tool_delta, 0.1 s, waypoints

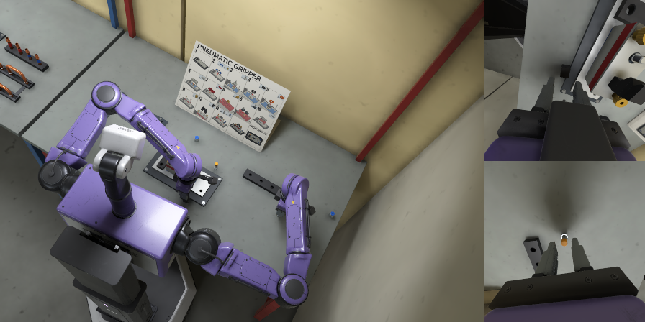R 350 1473 565, 0 100 0, -45 0 -89, 29. L -8 1452 611, 0 100 0, 34 0 94, 38. Base. Camera 1547, 12 88 45, 99 -13 0

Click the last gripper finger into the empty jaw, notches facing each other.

R500500526501499497500 L501500551499500501500 B500500500
